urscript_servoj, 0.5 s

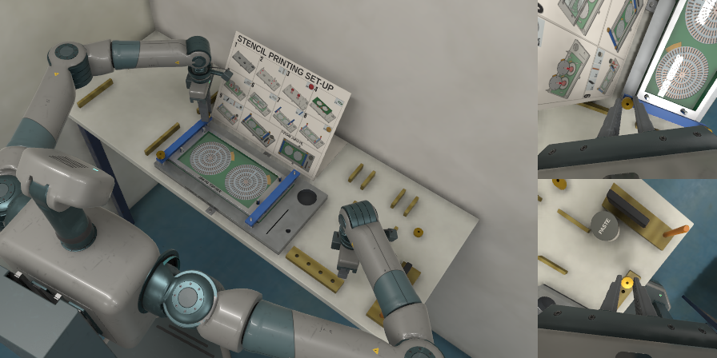R joints 108 85 -111 130 -91 86 -61, 402 -452 78, 0 1 -100, -97 -26 0, 26. L joints 92 26 -96 80 -88 85 163, 698 146 69, 0 1 -100, -94 -33 0, 26. Torso joints 684. Base. Camera -204 -545 1339, 50 26 -83, 46 -89 0
servoj([1.8814, 1.4908, -1.9323, 2.2715, -1.5854, 1.5088, -1.0584]) # right
rq_move(204) # right
servoj([1.6011, 0.4542, -1.6782, 1.3969, -1.5341, 1.4829, 2.8465]) # left
rq_move(204) # left
set_torso([0.684])
set_base([0.000, 0.000, 0.0000])

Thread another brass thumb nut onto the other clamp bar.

servoj([1.9015, 1.1090, -1.9725, 2.1307, -1.5008, 1.4004, -1.6557]) # right
rq_move(221) # right
servoj([1.6012, 0.4549, -1.6785, 1.4017, -1.5353, 1.4813, 2.8501]) # left
rq_move(219) # left
set_torso([0.683])
set_base([0.000, 0.000, 0.0001])
